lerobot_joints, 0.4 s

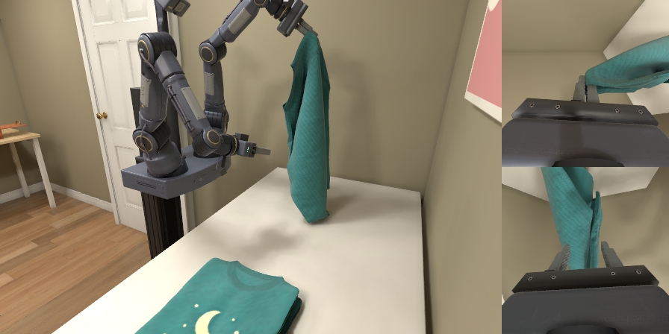R joints -12 28 -28 118 83 66 32, 465 -86 302, 35 89 -29, -93 35 -4, 60. L joints -67 42 -74 40 -14 80 -49, 559 137 682, 67 47 -57, -45 -35 -82, 3. Torso joints 585. Base. Camera 897 -923 580, -46 82 -34, 87 49 -1
{"right_j1.pos": -11.7, "right_j2.pos": 27.7, "right_j3.pos": -28.4, "right_j4.pos": 117.7, "right_j5.pos": 83.2, "right_j6.pos": 65.8, "right_j7.pos": 32.4, "right_grip.pos": 54, "left_j1.pos": -67.1, "left_j2.pos": 42.4, "left_j3.pos": -73.6, "left_j4.pos": 40.5, "left_j5.pos": -13.8, "left_j6.pos": 80.4, "left_j7.pos": -48.8, "left_grip.pos": 2, "t1.pos": 585.3, "forward.pos": 0.0, "left.pos": 0.0, "turn_left.pos": 0.0}

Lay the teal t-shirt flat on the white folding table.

{"right_j1.pos": -14.9, "right_j2.pos": 24.3, "right_j3.pos": -27.0, "right_j4.pos": 127.0, "right_j5.pos": 91.9, "right_j6.pos": 58.9, "right_j7.pos": 27.8, "right_grip.pos": 54, "left_j1.pos": -60.0, "left_j2.pos": 48.6, "left_j3.pos": -74.9, "left_j4.pos": 29.1, "left_j5.pos": -13.5, "left_j6.pos": 92.3, "left_j7.pos": -40.9, "left_grip.pos": 0, "t1.pos": 585.4, "forward.pos": -0.2, "left.pos": -0.1, "turn_left.pos": 0.0}
